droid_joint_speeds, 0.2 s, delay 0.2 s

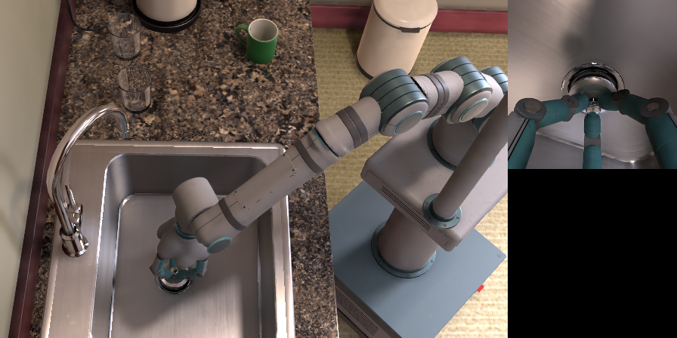R joints -74 50 8 66 2 44 -68, 286 695 780, 3 21 -98, -77 63 11, 16, tips 0 -16 179, 16 9 178, -16 9 178. Camera -185 1059 2274, 31 -40 -86, -70 -71 7

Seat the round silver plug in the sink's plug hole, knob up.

[0.00, 0.06, 0.02, -0.02, 0.00, -0.05, -0.01, 1.00, 0.000, 0.000, 0.000, 0.000, 0.000, 0.000, 0.000, 0.000, 0.000]
